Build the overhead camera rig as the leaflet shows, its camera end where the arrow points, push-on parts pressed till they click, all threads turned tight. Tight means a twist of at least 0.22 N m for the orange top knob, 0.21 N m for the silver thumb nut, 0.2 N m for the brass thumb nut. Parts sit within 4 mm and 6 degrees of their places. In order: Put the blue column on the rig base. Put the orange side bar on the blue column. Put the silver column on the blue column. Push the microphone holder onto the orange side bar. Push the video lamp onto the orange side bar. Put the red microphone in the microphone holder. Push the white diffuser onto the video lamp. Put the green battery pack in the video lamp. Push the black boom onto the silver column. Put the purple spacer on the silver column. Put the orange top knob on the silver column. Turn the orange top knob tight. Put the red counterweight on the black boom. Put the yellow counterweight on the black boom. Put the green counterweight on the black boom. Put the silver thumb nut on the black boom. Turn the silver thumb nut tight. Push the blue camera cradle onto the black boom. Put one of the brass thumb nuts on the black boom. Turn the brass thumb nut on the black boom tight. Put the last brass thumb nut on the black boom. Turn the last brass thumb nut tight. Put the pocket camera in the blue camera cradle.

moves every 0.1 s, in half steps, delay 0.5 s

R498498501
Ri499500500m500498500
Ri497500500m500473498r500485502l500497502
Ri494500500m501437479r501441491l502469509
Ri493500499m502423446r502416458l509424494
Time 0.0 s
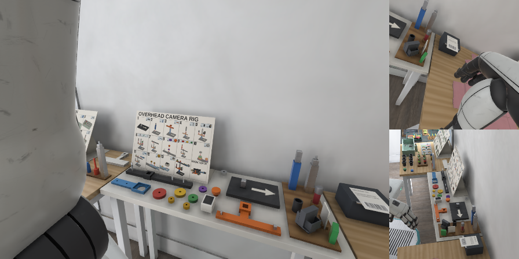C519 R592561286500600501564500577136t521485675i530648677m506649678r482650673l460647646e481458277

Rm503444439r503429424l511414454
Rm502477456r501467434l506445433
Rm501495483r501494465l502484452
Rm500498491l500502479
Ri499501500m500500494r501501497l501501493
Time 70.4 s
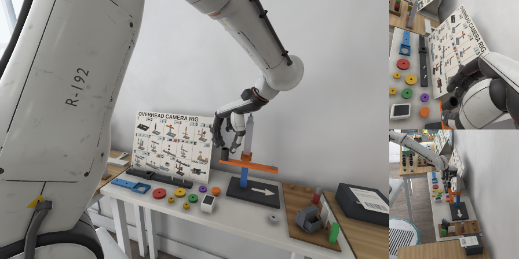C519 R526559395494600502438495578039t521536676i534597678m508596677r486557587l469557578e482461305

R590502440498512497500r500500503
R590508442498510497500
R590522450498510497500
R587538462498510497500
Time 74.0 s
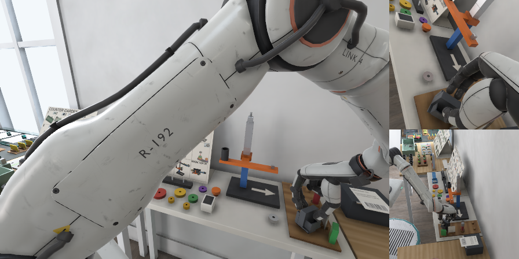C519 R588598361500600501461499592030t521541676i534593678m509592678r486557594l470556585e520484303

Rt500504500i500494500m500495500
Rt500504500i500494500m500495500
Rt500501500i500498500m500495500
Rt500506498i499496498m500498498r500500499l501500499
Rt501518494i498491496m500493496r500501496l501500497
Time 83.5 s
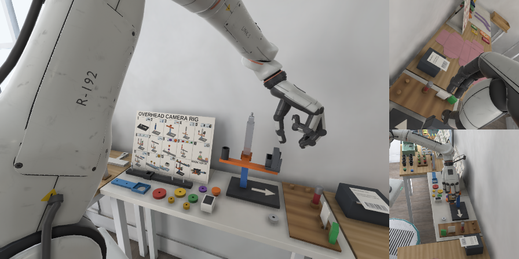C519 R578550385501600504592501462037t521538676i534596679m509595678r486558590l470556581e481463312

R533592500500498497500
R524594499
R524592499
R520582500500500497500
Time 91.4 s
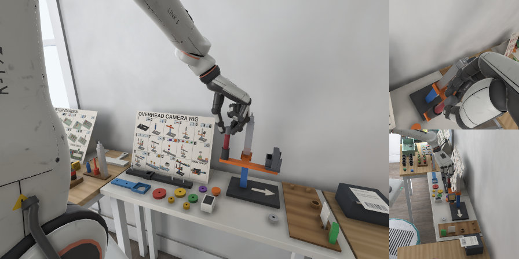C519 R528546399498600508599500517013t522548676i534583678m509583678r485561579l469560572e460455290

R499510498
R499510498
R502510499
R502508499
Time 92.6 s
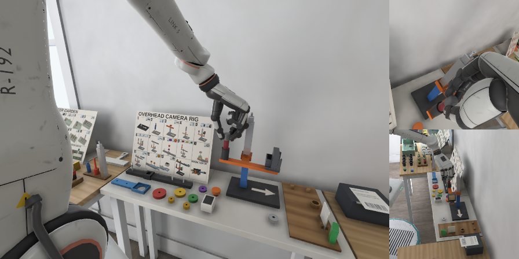C519 R527552400498600508599500517013t521548676i534583677m509583678r485561579l469560572e461455292

hold
hold
hold
hold
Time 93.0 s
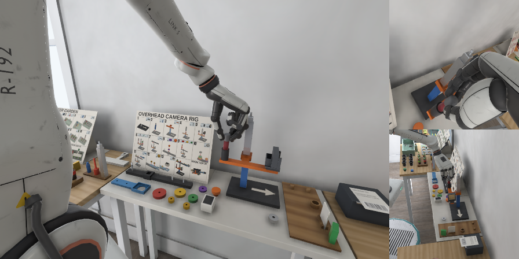C519 R527552400499600508599500517013t521548676i534582677m509583678r485561579l469560572e461455293

hold
Rt501508498i499496499m500496499
R500500497t500499500i500499500m500499500
R500498497i500501500m500501500
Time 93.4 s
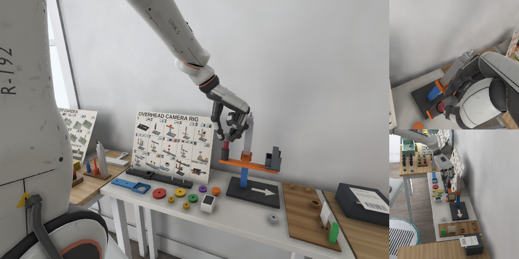C519 R527552400498600508599500517014t521548676i534582677m509583678r485561579l469560572e461455292

R502494499t500499500i500502500m500502500
R502488499t500499500i500503500m500503500
R500484497t500498500i500503500m500503500
R506476488500502500500t500492500i500508500m500510500r500498505l501497503
R516474478500504500500t500493500i499508500m500509500l500498504
R529480459500506500500t500496500r500497510l501497508
R541490445498510501500r500499506l500499505
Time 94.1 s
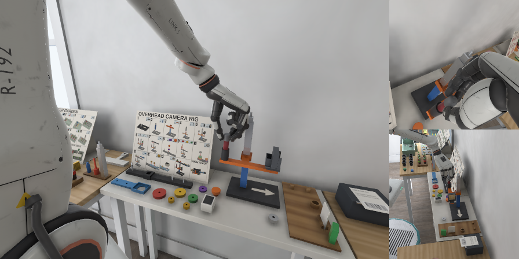C519 R527552400498600508599500517018t521545676i535585678m509584678r485561579l469560572e461455292

R554498432497514500500r500500505
R566504425497516500500r500500503l501500502
R576508428497518500500r500500503l501500502
R583506435496518498500r500500503l501500502
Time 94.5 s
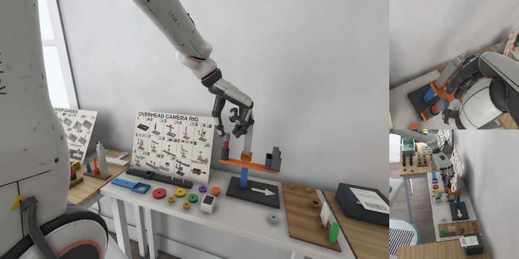C519 R529548398499600508599500515032t521539676i534592678m509593678r486559583l469557575e460455290

R589508445496518498500r500499502l500500503
R593508453496520498500r500499502
R597510455495520497500
R596512457495520497500l501499501
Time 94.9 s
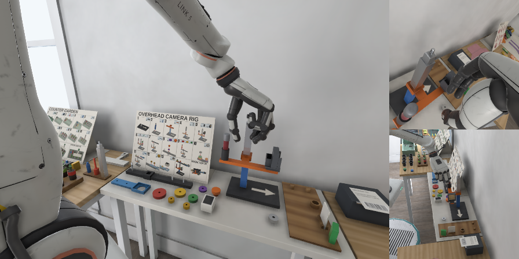C519 R542547382499600507600501504035t521538676i534594678m509595678r486558591l469556581e459454286

R593524463496520498500
R591538470496518498500
R580556483496516498500
R573570493498514497500
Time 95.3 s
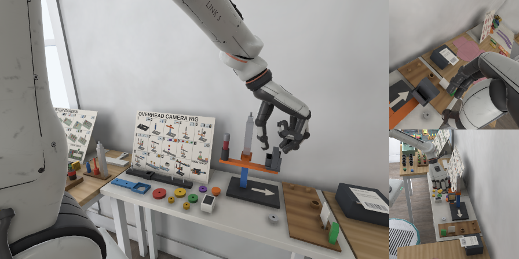C519 R561549371499600505600501491035t521539676i534594678m509595678r486557594l469556584e463455289

R565582502498512497500
R558586506499510496500
R555590508499510496500
R550586509498508497500
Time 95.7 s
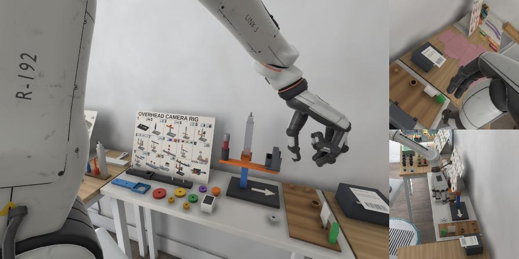C519 R579554364499600503598502479035t521539676i534594678m509595678r486557594l470555585e474457297

R542572508499506498500
R532558505500504497500
R518540504
R507528502500502497500
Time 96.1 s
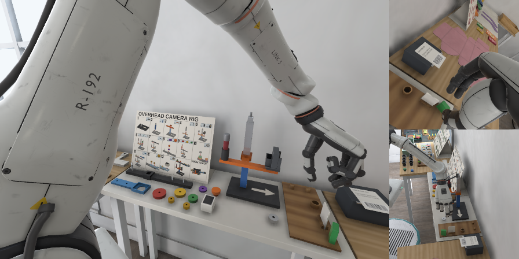C519 R595574363499600501595501469035t521539676i534594678m509595678r486557594l470555585e488464307

R501512502
hold
R498498501
hold
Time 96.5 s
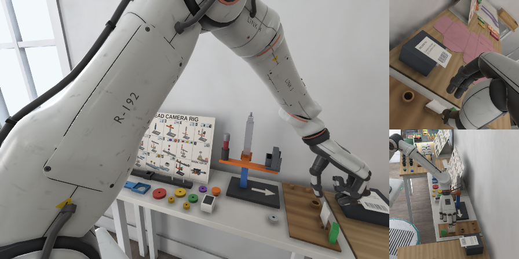C519 R604588364499600500594501465035t521539676i534594678m509595678r486557594l470555585e499472315

hold
hold
hold
R498498501
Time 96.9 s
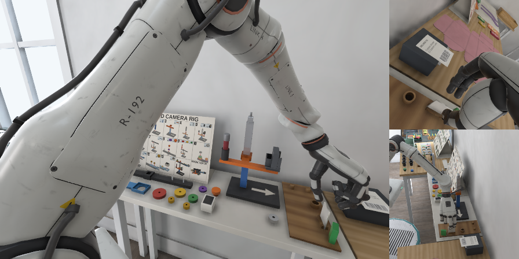C519 R604591365500600500593500464035t521539676i534594678m509595678r486557594l470555585e501474316

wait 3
R499512498t500504501i500496501m500495500
R499526498
R499530498t500505500i500495500m500494500
R499524498t500506500i500494500m500495500
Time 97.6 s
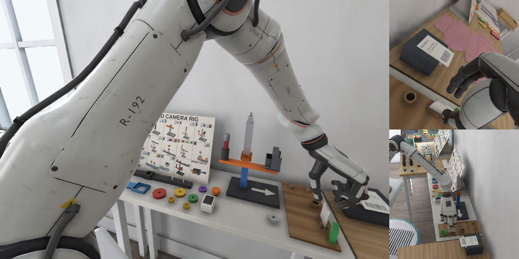C519 R604591365500600500593500464035t521539676i534594678m509595678r486557594l470555585e501474317

R499516498t500505499i500496499m500498499r500500499l500500499
R499510498t500502500m500498500r500500499l501500500
R499506498t500501500i500499500r500501500
Rr500500501
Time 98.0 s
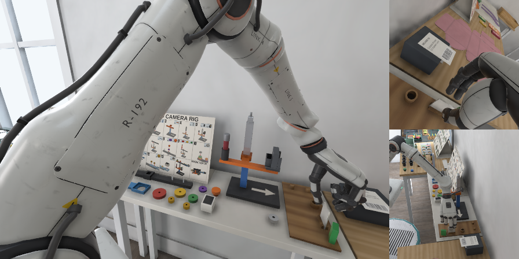C519 R604595365500600500593500464027t521542677i534591679m509590678r486557594l470555585e502475317

hold
hold
Rt500503500i500496500m500497500r500500499
Rt500506500i500494500m500494500
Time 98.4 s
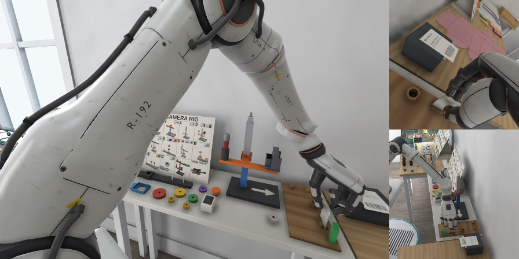C519 R604598365500600500593500464018t521547676i534586678m509587678r486557594l470555584e503477318

Ri500494500
Rt500505500i500494500m500494500
Rt500505500i500494500m500494500
Rt500505500i500494500m500494500
R499496498t500501499i500498499m500499499
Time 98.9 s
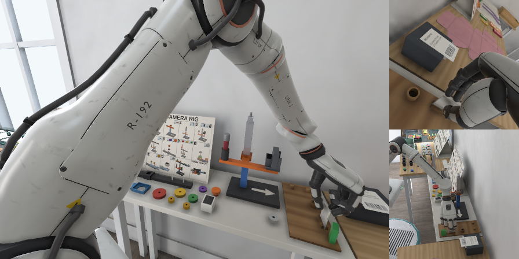C519 R604599365500600500593500464016t521547677i534585678m509586678r486557594l470555585e504477318

R499490498t501509497i499495498m499497498r500500498l500501498
R499480498t502517494i498493497m499494496r500500496l500500496
R497462500t502521492i497490496m499491495r500500496l501500496
R496444501t502520493r500500496l501501496
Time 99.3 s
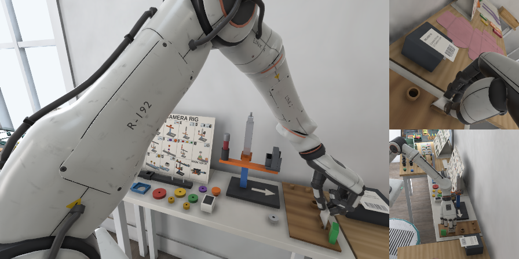C519 R604599365500600500593500464003t521554677i534577679m509578678r486557594l470555585e504477318

R485422504502500499500i497489496m499490496r500500496l501501496
R473408508503500500500r500500496
R460402516506500501500r500501496l500501497
R450408521506500501500r500501496l500501497
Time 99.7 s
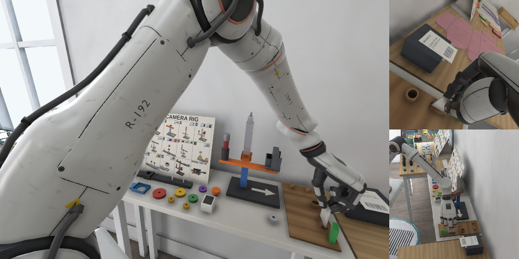C519 R604596365500600500593500464000t521556677i534576679m509577678r486557591l470556582e503476318

R440412524507500502500
R439414525507500502500r499501496l500501497
R439416525507500502500
R439418525508500504500
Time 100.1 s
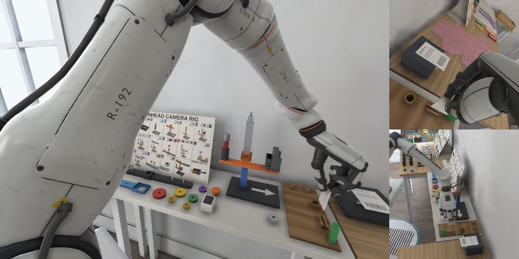C519 R602581366501600501593500464000t521556676i534575678m509576678r486557587l470556578e496470314

R439416525508500504500r500502499l500501499
R439418525507500502500
R448432521505498503500
R460452516505498503500r499502499
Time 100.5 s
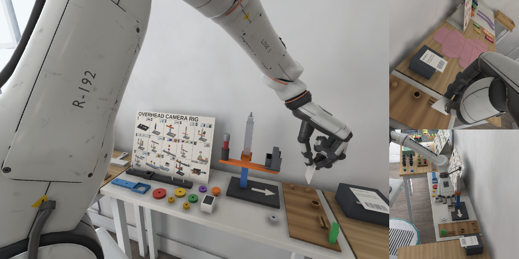C519 R588560372501600507593501464000t521556676i534575678m509576678r486558582l469558574e485463308

R475480510
R485502504
hold
R497502500501500502500
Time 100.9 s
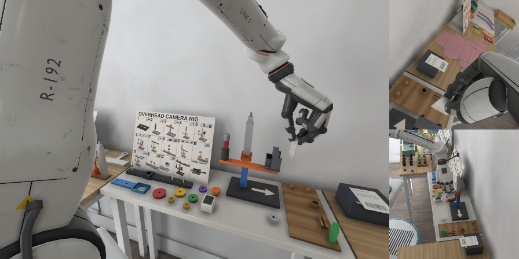C519 R576543379501599513593504464000t521556676i534575678m509576678r486559580l469559573e475459302

hold
R499498498
hold
R500502500499504496500
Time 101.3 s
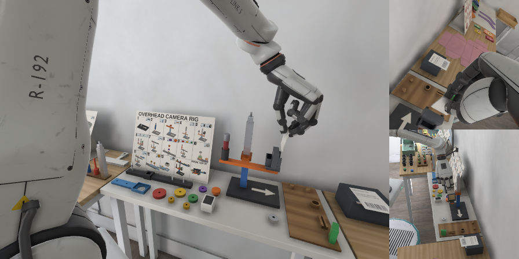C519 R571539381500599514593506464000t521556676i534575678m509576678r485561580l469559572e472458300

R498506501498508491500
R497508502
R498508501500502497500
R500510500
R499510498
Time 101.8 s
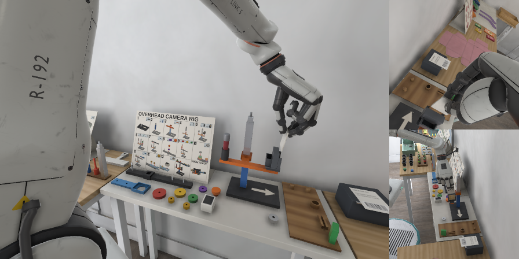C519 R571539381499599515593506464000t521556676i534575678m509576678r485561580l469559572e472458300

R496510498
R493508501
R493506501
R496502501
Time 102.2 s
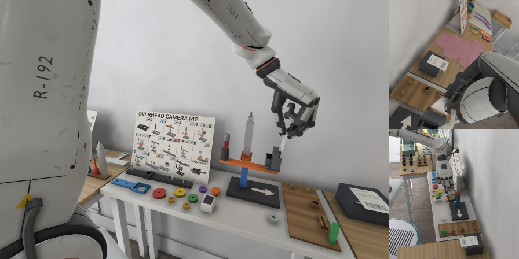C519 R571541382504599514592502461000t521556676i534575678m509576678r485561580l469559572e472458301

R497502500
R499504498
R498508497
R498506494
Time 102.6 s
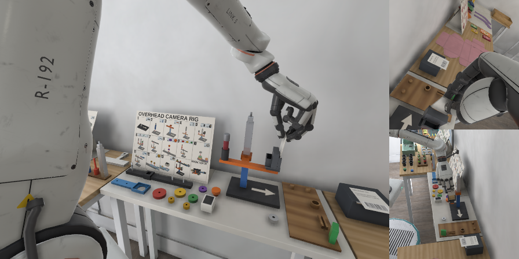C519 R570544382504599514592502461000t521556676i534575678m509576678r485561580l469559572e472458301

R498502494
R498502497497500500500
R498504501494500499500
R501504507492500499500
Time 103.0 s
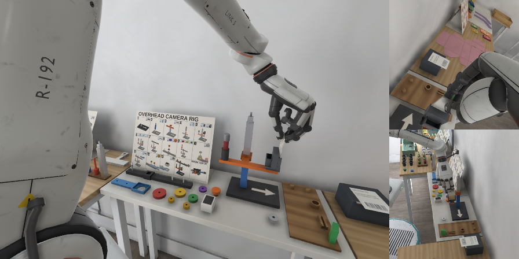C519 R570545382504599514592502461000t521556676i534575678m509576678r485561580l469559572e472458302

R500504510489500499500
R501506507490500500500
R499508506493500501500
R500508503
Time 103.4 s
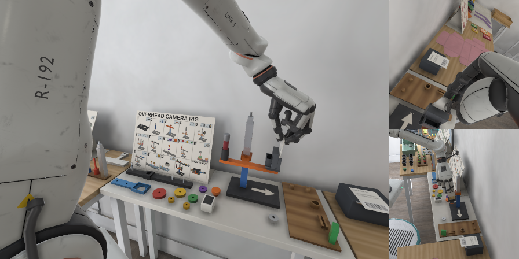C519 R569546382504599514592502461000t521556676i534575678m509576678r485561580l469559572e472458302

R500510500
R500510497
R499510498
R499510498
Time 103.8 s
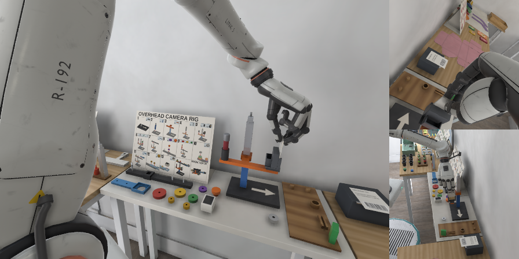C519 R569548383504600506592498461000t521556676i534575678m509576678r485561580l469559572e475459306

R499508498
R499508498
R499510498
R499508498
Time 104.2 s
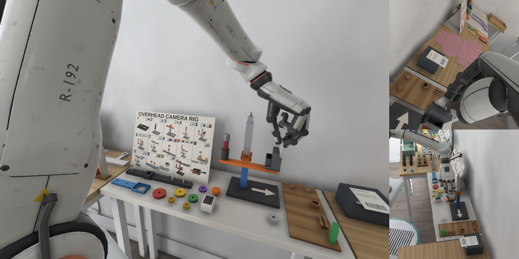C519 R570550384504600505592498461000t521556676i534575678m509576678r485561580l469559572e476460308

R499506498
R499504498
R499504498
R500504497
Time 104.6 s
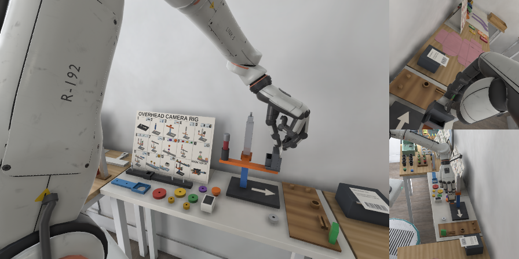C519 R570552384504600505592498461000t521556676i534575678m509576678r485561580l469559572e476460308

R500504497
R499506498
R499506498
R499498498
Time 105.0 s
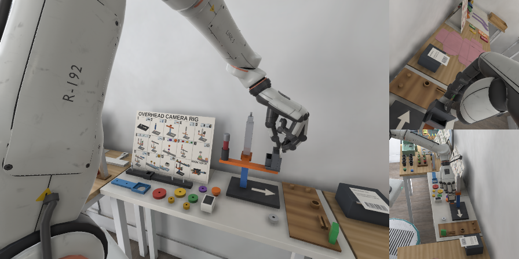C519 R569554384504600505592498461000t521556676i534575678m509576678r485561580l469559572e476461309

hold
hold
hold
hold
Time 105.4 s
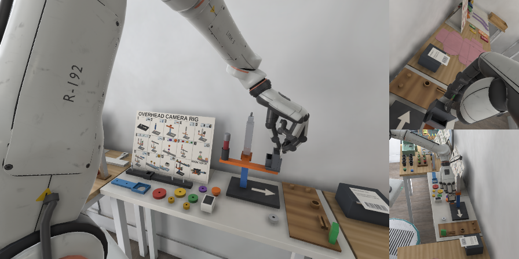C519 R570555384505600505592498461000t521556676i534575679m509576678r485561580l469559572e476461309

hold
R499500498t501514495i498491496m500493496
Rt500505499i499497499m500498499
R499498498t500499500i500501500m500501500
R499494498i500501500
R499490498t500498500i500502500m500502500
R499482498t500498500i500502500m500502500
R499472498t500495500i500507500m500506500r500499502l500499502
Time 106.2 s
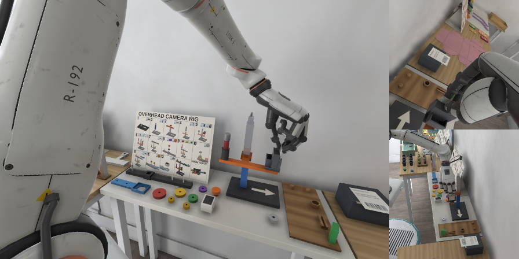C519 R570555384505600505592498461000t521556676i534575678m509576678r485561580l469559572e476461309

R498466497t500494500m500506500r500498506l500500504
R499476496t500497500r500498505l501497507
R500490497r500498509l501499504
Rl501498507
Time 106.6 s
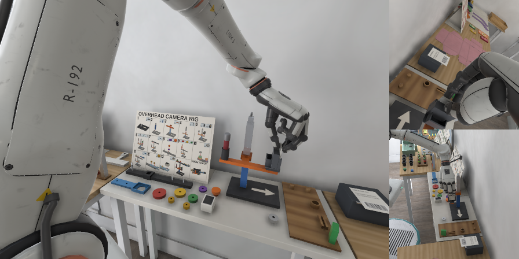C519 R570554384504600505592498461003t521553677i534578679m509578678r485561580l469559572e476461309

Rr500499507l501499505
Rr500500503l501498504
Rr500500502l501500502
Rl501500501
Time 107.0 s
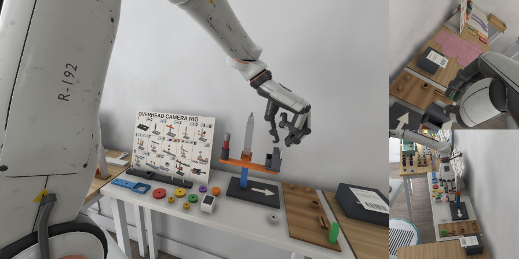C519 R569549384505600505592498461015t521548677i534584679m509584678r485559585l469558576e475460307

R499498496
hold
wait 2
Rt500498500i500503500m500499499
Rt500485503i499519504m499490492
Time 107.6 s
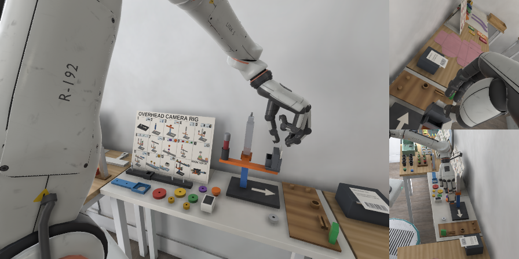C519 R570549384504600505592498461015t521549677i534584679m509585678r486557593l470556584e475460307

Rt500462503i495541503m498475465
Rt500446500i491552499m499476442
Rt501456497i492544494m501491443
Rt500471495i492524494m502500467
Rt500488497
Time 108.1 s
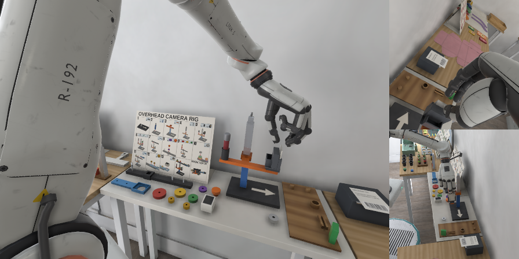C519 R570549384504600505592498461015t521548677i534585679m509584678r486557593l470556584e475460307

Rt500494498m500501495
hold
hold
hold
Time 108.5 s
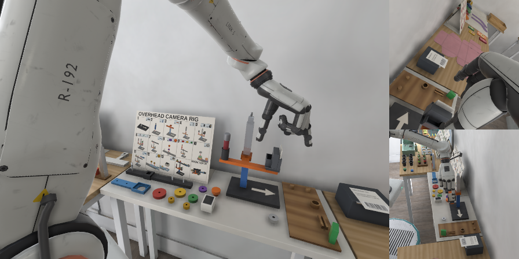C519 R570548384504600505592498461088t521493678i525644678m508560614r486557593l470556584e475460307

hold
hold
hold
hold
hold
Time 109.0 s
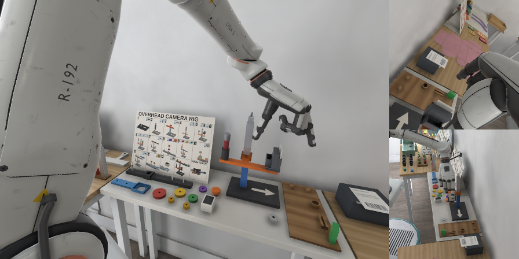C519 R570549384504600505592498461100t521484675i521648676m509562606r486557593l470556584e475460307

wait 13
R502498486497494500500t500510502i500488502
R505498471497486500500t500515502i500483502
R508498455497480500500t500514501i500484501
R510498444496476501500i500489500
R514498433496472501500i500489500
R524498423494466502500t500498499i500488500
R535498419494464502500t500487498i500489500
R545498424496466501500t500488499i500489500
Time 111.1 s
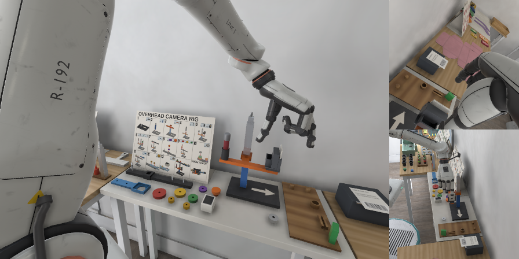C519 R570549380504600503595497468082t521494677i521634678m509562606r486557593l470556584e474459305

R541498442494466499500i500488500
R532498460493464498500i500488500
R525498470493464495500t500505501i500498500m500500499
R520498477495466497500t500514502i501494499m500500497r500500498l500500498
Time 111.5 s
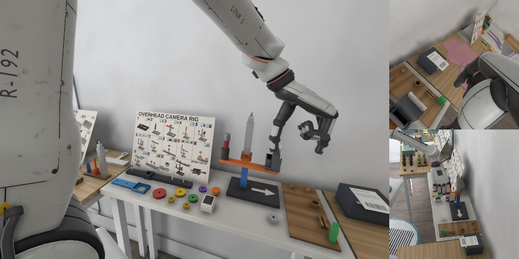C519 R574549367502600500599498487070t522500677i522621678m509562606r486557593l470556584e469456295

R518502481495466497500t500506500i500497500m501500500r500500501l500500501
R519508482493464498500t500506499m500500501r500500501l500500501
R519520485493464498500t500507499i499499500
R521534488496464498500t500510500
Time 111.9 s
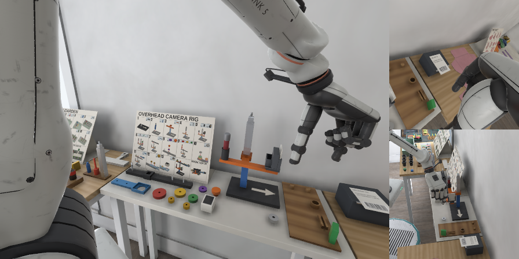C519 R583549354502600496598499518074t521488676i522605678m509562606r486557593l470556584e468455289

R525560493496466498500t500512500
R526582497496468498500t500512500
R525600503498472497500t500512500
R526604507499476496500t500512500
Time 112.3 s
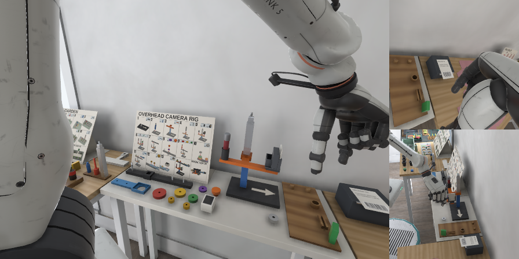C519 R587550350506599492590498544062t522499677i522602678m509562605r486557594l469556585e468455288

R525606509499478496500t500512500
R523602507498480497500t500512500
R518586506499484498500t500505499i500494499m500500499r500500499l501500499
R512566506500486497500t500510498i501487498m500500496r500500496l501500496
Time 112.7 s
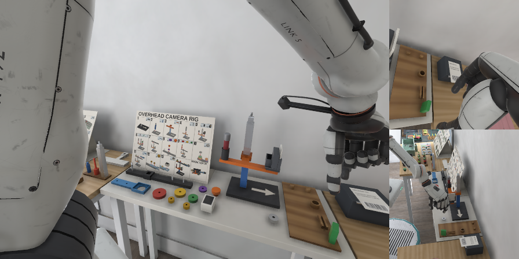C519 R593564349509599490576500565047t522513677i522602678m509562605r486557594l469556585e477457291

R507546505t500502500i500501500m500500501r500499500l501500500
R502530503502496499500t500506500i500498500m500501500r500500499l501500500
R500512503t500498501i499507501m500500503r500500502l500500502
R498502501i499504501m500500501l500500501
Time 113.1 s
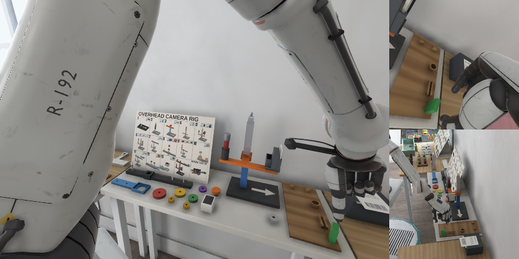C519 R599586350513599489564500577032t522528677i522602678m509562605r486557594l469556585e492463296

hold
hold
hold
hold
